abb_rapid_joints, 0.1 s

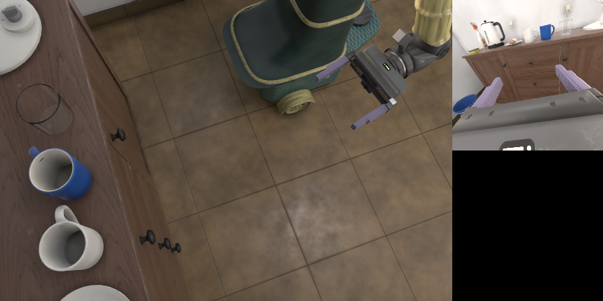R joints -95 53 13 110 88 -96 162, 159 493 258, 97 22 -7, 22 -97 2, 110. Torso joints 518. Camera 473 724 970, -9 -28 -96, -94 33 -1
MoveAbsJ [-95.4,53.2,12.8,110.3,88.5,-96.1,161.6], vmax, fine, tool0;
g_MoveTo 110.0;
Set_torso [517.7];

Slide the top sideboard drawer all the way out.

g_MoveTo 107.0;
